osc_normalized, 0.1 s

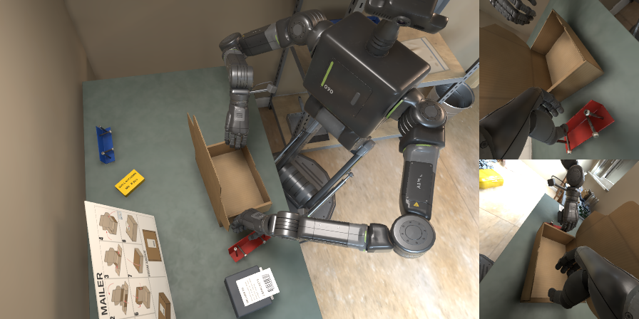R 325 -153 953, 0 0 -100, 66 76 0, 40, tips 15 19 124, 21 74 126, 4 74 125, -13 75 122, -28 77 109. L 503 102 867, 35 9 -93, 9 99 13, 22, tips 15 -29 124, 21 -66 125, 4 -67 125, -12 -67 122, -27 -69 109. Base. Camera 795 246 1960, -36 -30 -88, -75 65 9

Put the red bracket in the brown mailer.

[0.000, 0.000, 0.000, 0.000, 0.000, 0.000, 0.17, 0.000, 0.000, 0.000, 0.000, 0.000, 0.000, 0.000, 0.000, 0.000, 0.000, 0.000, 0.000, 0.000, 0.000, 0.000, 0.001, 0.005, -0.046, 0.000, 0.000, 0.000, 0.51, 0.000, 0.000, 0.000, 0.000, 0.000, 0.000, 0.000, 0.000, 0.000, 0.000, 0.000, 0.000, 0.000, 0.000, 0.000, 0.000, 0.000, 0.000]
